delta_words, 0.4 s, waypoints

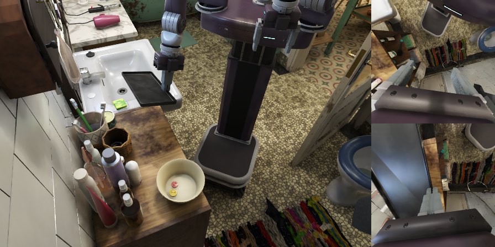R -69 570 685, -15 95 -29, 89 25 37, 2. L 280 416 705, 0 100 0, 99 0 -11, 94. Camera 1632, 0 75 67, 100 -1 0

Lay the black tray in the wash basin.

R left 60 down 43 away 131 tipaway 14 tipright 6 close 2 L right 0 tipaway 0
